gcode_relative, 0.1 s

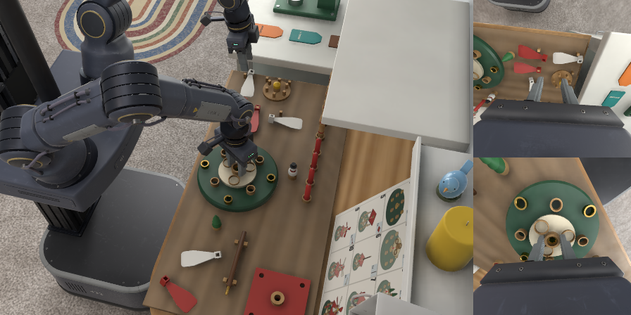R 460 -8 60, 0 0 -100, -82 57 0, 31. L 416 280 156, 14 0 -99, 0 100 0, 36. Base. Camera 672 -711 1106, -17 56 -81, 97 25 -3

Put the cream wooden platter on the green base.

T1 G91 G1 X0.0 Y0.0 Z0.0 A0.0 B0.0 C0.0 S44.1
T2 G91 G1 X0.0 Y0.0 Z0.0 A0.0 B0.0 C0.0 S38.5
